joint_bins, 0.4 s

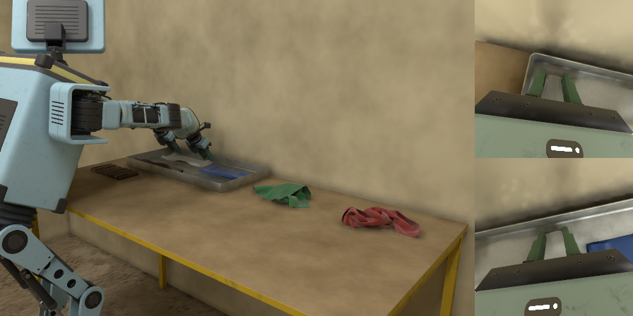R joints 109 3 -106 43 65 -47 -124, 764 -71 835, 61 0 -79, 1 -100 1, 32. L joints 107 15 -99 54 58 -49 -125, 761 148 835, 61 1 -79, 1 -100 0, 32. Torso joints 409. Base. Camera -667 -1492 1366, 73 63 -26, 66 -75 1

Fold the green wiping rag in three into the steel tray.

146 144 130 168 134 104 140 84 142 142 133 160 139 102 130 87 128 128 128 128
